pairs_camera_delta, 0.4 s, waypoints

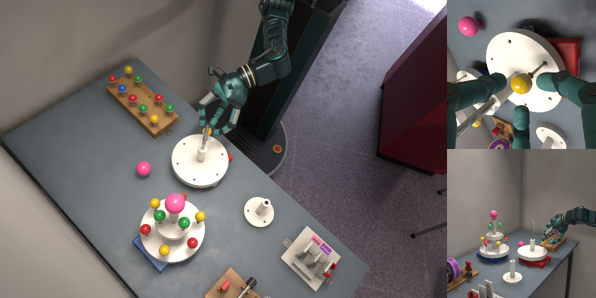R -34 -68 923, -49 75 45, 84 26 48, 37, tips 0 -27 153, 23 13 153, -23 13 153. Camera 913, 15 -46 -87

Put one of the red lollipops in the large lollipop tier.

position x=-8 y=-31 z=-3 rotation rx=-3.7 ry=+5.7 rz=+5.9 grip=-1 thumb thumb_x=+0 thumb_y=+0 thumb_z=+0 index index_x=+0 index_y=+1 index_z=+0 middle middle_x=+0 middle_y=+0 middle_z=+0
